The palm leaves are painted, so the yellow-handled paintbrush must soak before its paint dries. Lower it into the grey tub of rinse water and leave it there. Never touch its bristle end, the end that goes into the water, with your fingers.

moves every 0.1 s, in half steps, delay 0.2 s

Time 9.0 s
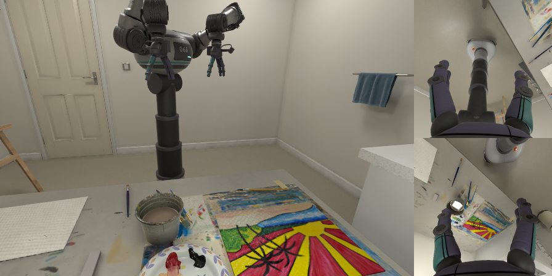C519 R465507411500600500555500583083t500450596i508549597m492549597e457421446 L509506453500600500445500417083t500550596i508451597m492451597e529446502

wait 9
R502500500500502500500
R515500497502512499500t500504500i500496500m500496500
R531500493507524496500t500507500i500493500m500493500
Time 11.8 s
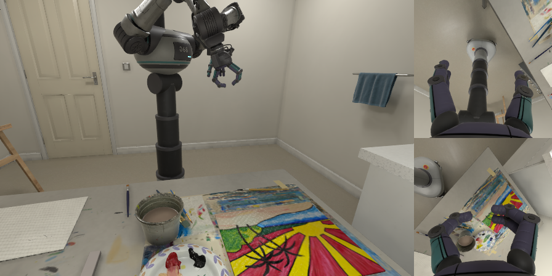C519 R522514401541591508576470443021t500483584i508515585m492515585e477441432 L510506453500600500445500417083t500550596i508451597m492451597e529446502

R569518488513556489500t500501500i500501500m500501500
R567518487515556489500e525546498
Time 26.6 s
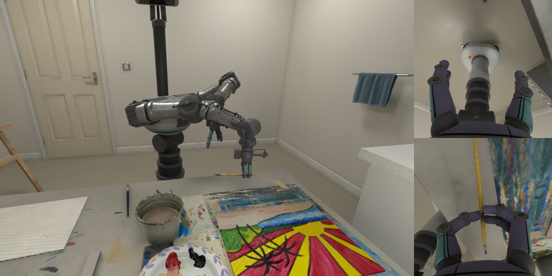C519 R534587404500600500503500400002t500492585i508505585m492505585e488534433 L509576453500600500445500417083t500550596i508451597m492451597e529516502

R475460477486522488500e484434517
R471456475484526488500e478434515
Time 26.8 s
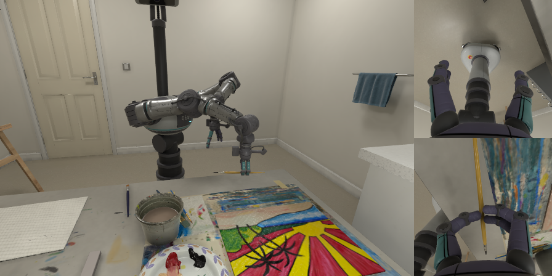C519 R532583402503600497498497400002t500492585i508505585m492505585e487528434 L509576453500600500445500417083t500550596i508451597m492451597e529516502

R470456472485528486500e475438510
R468458470485530484500e471444507
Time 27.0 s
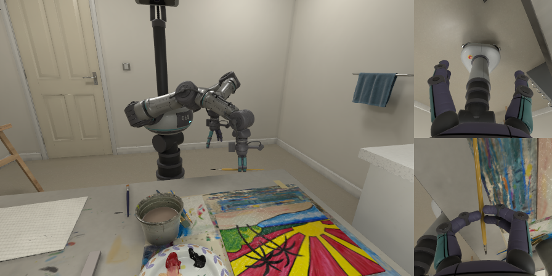C519 R529579399507599491488492401002t500492585i508505585m492505585e484521436 L509576453500600500445500417083t500550596i508451597m492451597e529516502

R466462469485530486500e468450503
R465462467485528486500e469456501
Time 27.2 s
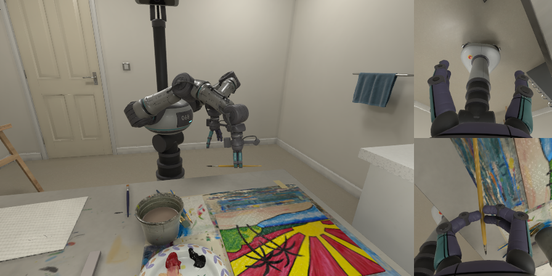C519 R526574395512598484476487404002t500492585i508505585m492505585e481514437 L509576453500600500445500417083t500550596i508451597m492451597e529516502

R465464467485528486500e469460501
R463466466485528486500e471466501
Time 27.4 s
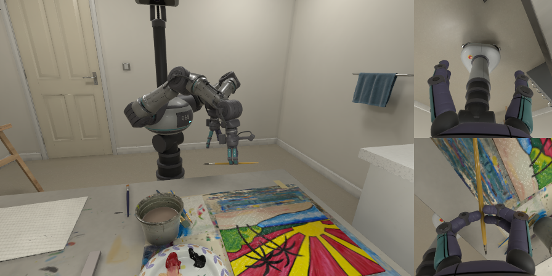C519 R522570391515596477465483408002t500492585i508505585m492505585e478509437 L509576453500600500445500417083t500550596i508451597m492451597e529516502

R463468464485528484500e476472506
R463472464485528484500e483478510
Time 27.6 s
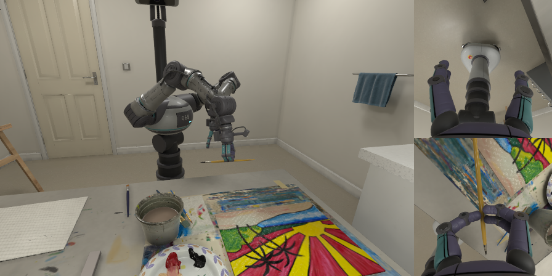C519 R518566388517594470454481413002t500492585i508505585m492505585e474505437 L509576453500600500445500417083t500550596i508451597m492451597e529516502

R461474464485528486500
R462474462485528486500
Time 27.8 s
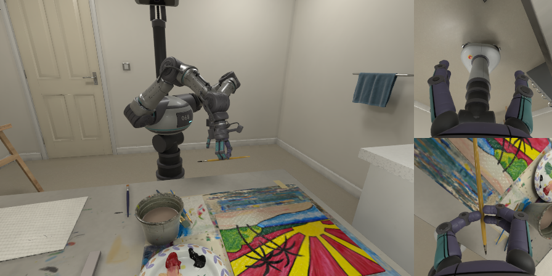C519 R514563384519591463444479420002t500492585i508505585m492505585e472503438 L509576453500600500445500417083t500550596i508451597m492451597e529516502

R462474462485530486500
R462476462485530486500
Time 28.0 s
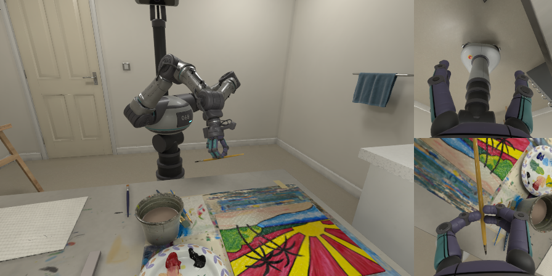C519 R510560379520588456435478427002t500492585i508505585m492505585e471501440 L509576453500600500445500417083t500550596i508451597m492451597e529516502

R462478462485528486500
R460478461485528486500
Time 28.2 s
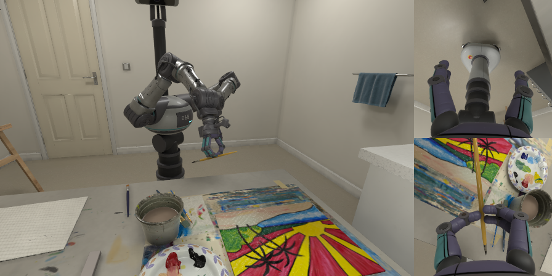C519 R506558375519584449426478437002t500492585i508505585m492505585e470501441 L509576453500600500445500417083t500550596i508451597m492451597e529516502

R458480461485528486500
R460482461485528486500
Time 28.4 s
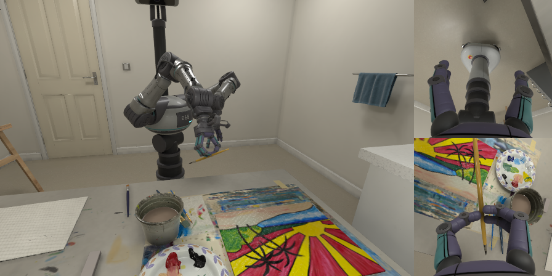C519 R501555371517580442418479446002t500492585i508505585m492505585e470500441 L509576453500600500445500417083t500550596i508451597m492451597e529516502

R460484460485528486500
R460488460485530486500
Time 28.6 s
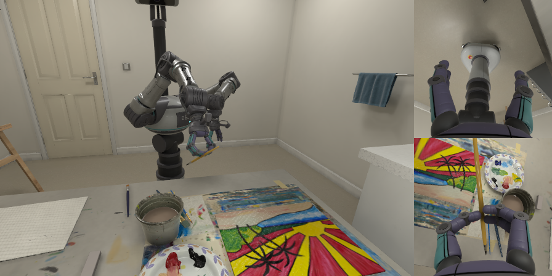C519 R497553366515575436412481456002t500492585i508505585m492505585e470500441 L509576453500600500445500417083t500550596i508451597m492451597e529516502

R458488459485530484500
R458490459485528484500
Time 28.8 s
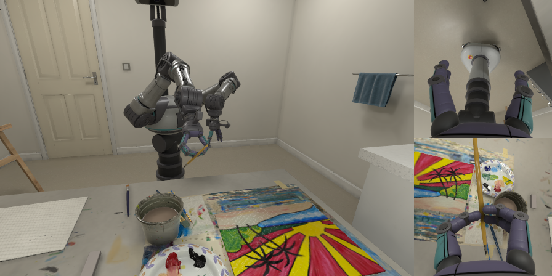C519 R492552361512571430407484468002t500492585i508505585m492505585e471501440 L509576453500600500445500417083t500550596i508451597m492451597e529516502

R458494459485528486500
R458496459485528486500
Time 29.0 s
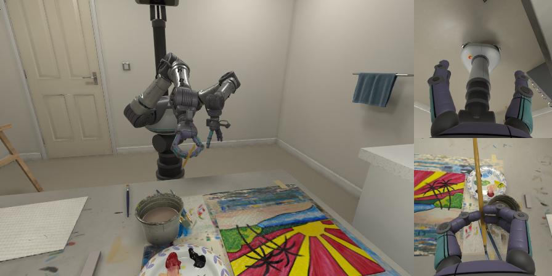C519 R488550357508566425403488479002t500492585i508505585m492505585e471502439 L509576453500600500445500417083t500550596i508451597m492451597e529516502

R462496460485526486500
R464500462486524488500
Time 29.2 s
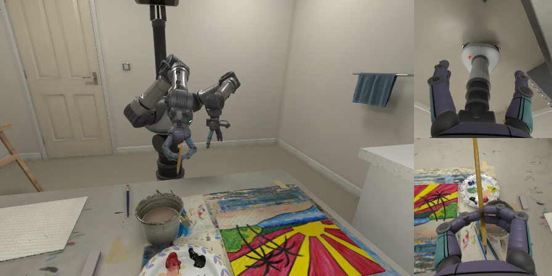C519 R483550352503562421401492490002t500492585i508505585m492505585e472503437 L509576453500600500445500417083t500550596i508451597m492451597e529516502

R467502467490520491500
R470502470491514494500
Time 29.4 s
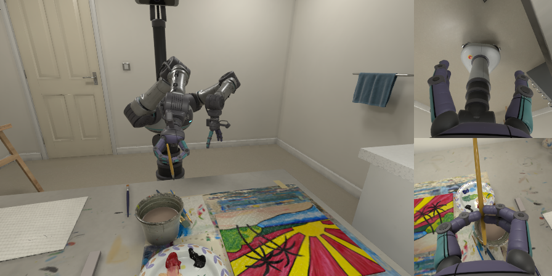C519 R479550348499557418400497500002t500492585i508505585m492505585e474506435 L509576453500600500445500417083t500550596i508451597m492451597e529516502

R473504475495508495500
R478504478
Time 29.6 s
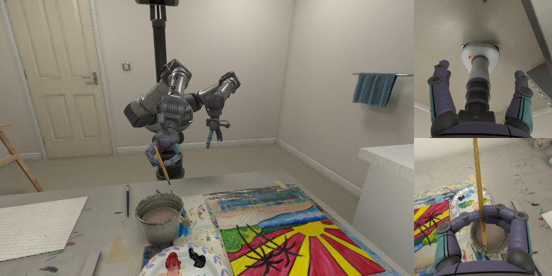C519 R476550345495555416400499505002t500492585i508505585m492505585e474507432 L509576453500600500445500417083t500550596i508451597m492451597e529516502

R489502487
R497500497
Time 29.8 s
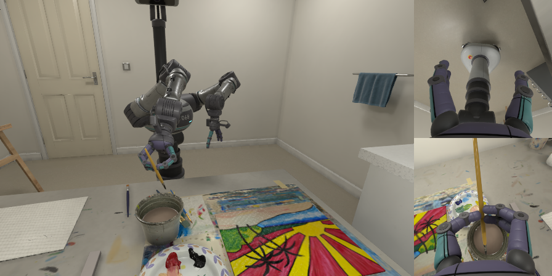C519 R473551342495554416400501507002t500492585i508505585m492505585e473507430 L509576453500600500445500417083t500550596i508451597m492451597e529516502

hold
hold
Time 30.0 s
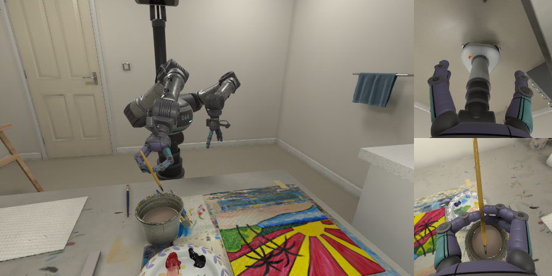C519 R473551342495554416400501506002t500492585i508505585m492505585e472507429 L509576453500600500445500417083t500550596i508451597m492451597e529516502

R500512500
R500528500
R500546500
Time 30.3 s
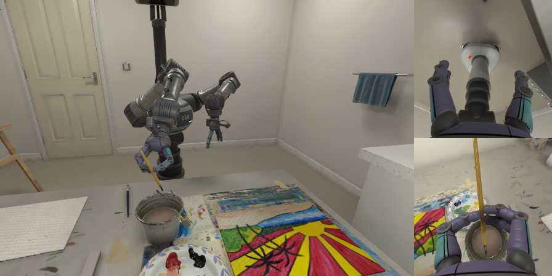C519 R473552342495554416400501506002t500492585i508505585m492505585e472507429 L509576453500600500445500417083t500550596i508451597m492451597e529516502

R500558500501500502500
R498562500
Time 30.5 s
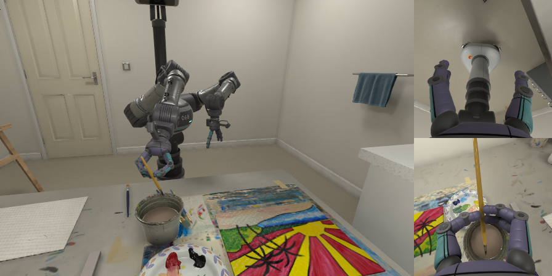C519 R473557342495554416400500506002t500492585i508505585m492505585e473509427 L509576453500600500445500417083t500550596i508451597m492451597e529516502

R498562501
R500552502
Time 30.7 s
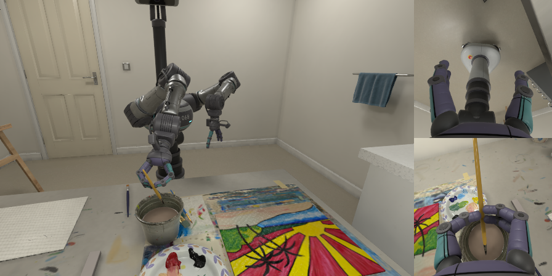C519 R473564341494555417400499506002t500492585i508505585m492505585e474511425 L509576453500600500445500417083t500550596i508451597m492451597e529516502

R500540500
R500528500
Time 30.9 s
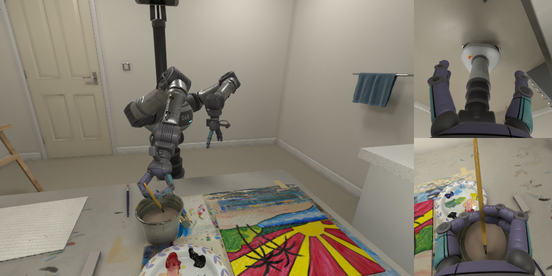C519 R473570342494555417400499507002t500492585i508505585m492505585e475514423 L509576453500600500445500417083t500550596i508451597m492451597e529516502

R500520500
hold
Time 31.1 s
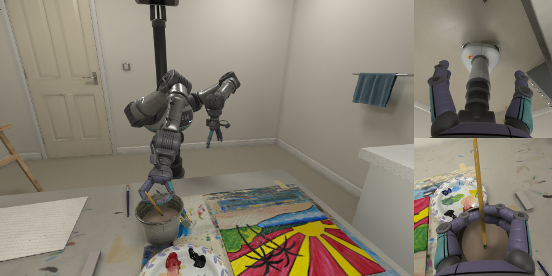C519 R473573342494555417400499506002t500492585i508505585m492505585e475516422 L509576453500600500445500417083t500550596i508451597m492451597e529516502

hold
hold
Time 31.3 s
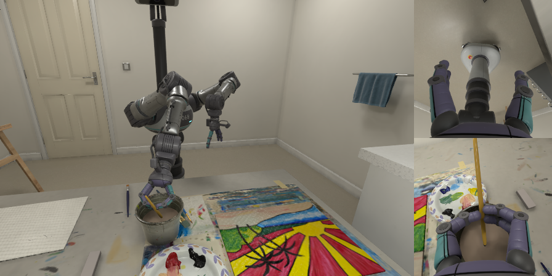C519 R473574341494555416400499507002t500492585i508505585m492505585e475516421 L509576453500600500445500417083t500550596i508451597m492451597e529516502

hold
R500498502t500503498i500497498m500497498
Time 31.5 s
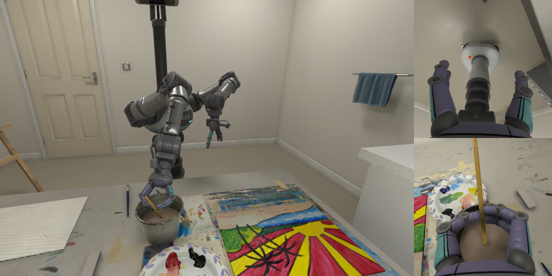C519 R473574342494555417400499506002t500492585i508505585m492505585e475516421 L509576453500600500445500417083t500550596i508451597m492451597e529516502

Rt500501499i500499499m500499499
R499498504t500499500i500501500m500501500
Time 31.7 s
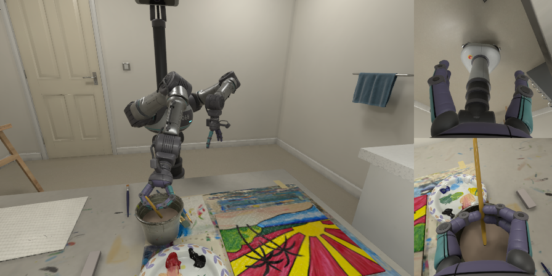C519 R473574342494555417400499507002t500492585i508505585m492505585e475516421 L509576453500600500445500417083t500550596i508451597m492451597e529516502

R501496504
R500492508t500498500i500502500m500502500
